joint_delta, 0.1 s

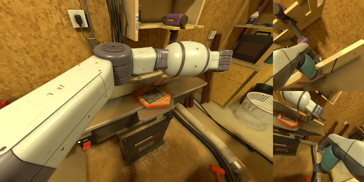R joints 135 124 -69 141 97 -77 19, 366 -503 1035, 0 -1 -100, 100 0 0, 50, tips 21 23 154, 30 93 155, 6 94 154. L joints 129 -13 -95 71 36 -104 103, 831 -293 949, 37 18 -91, -82 -40 -42, 13, tips 23 -38 153, 28 -71 154, 7 -72 153. Torso joints 301. Base. Head 0 40. Camera 256 -1 1260, 77 0 -64, 0 -100 0

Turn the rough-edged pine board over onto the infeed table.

R502501505499504496499500t500500500m500500500 L501546503574504476517487t503467487i501521492m500508497 T497 B500500500 E500500
